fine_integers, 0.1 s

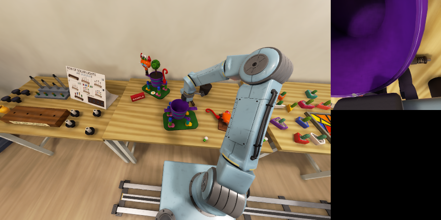R 539 95 125, 0 0 -100, 90 43 0, 14. Base. Camera 16 192 692, 63 6 -78, 10 -100 0
53851,9529,12520,16809,26524,-43,1412,0,0,0

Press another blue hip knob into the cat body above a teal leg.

54081,9197,14441,16807,26515,-19,1412,-3,-25,0
